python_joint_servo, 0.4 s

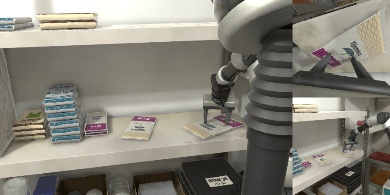R joints 16 27 6 96 -18 26 24, 651 -153 1122, 49 -19 -85, 36 93 -1, 85. Torso joints 281. Camera -356 350 1602, 94 -16 -31, -18 -98 -2
arm.servo_j([0.275, 0.473, 0.101, 1.683, -0.318, 0.458, 0.414])
arm.gripper.move(0.085)
torso.move(0.281)

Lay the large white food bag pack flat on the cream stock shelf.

arm.servo_j([0.459, 0.526, 0.367, 1.642, -0.228, 0.464, 0.020])
